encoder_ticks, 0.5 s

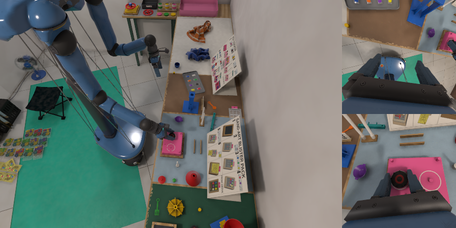R joints 20 0 77 30 -42 135, 555 -303 65, 67 10 -73, 15 -99 0, 45. L joints -13 -3 123 8 -105 -163, 437 110 242, 21 -20 -96, 0 -98 20, 94. Torso joints 831. Base. Camera 621 -864 1191, -6 54 -84, 100 8 -3
2278,2053,2921,2390,1573,3585,45,1898,2017,3443,2141,851,198,94,831,0,0,2048

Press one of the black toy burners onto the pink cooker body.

2278,2059,2901,2394,1581,3579,35,1897,2019,3440,2140,850,199,94,831,0,0,2048
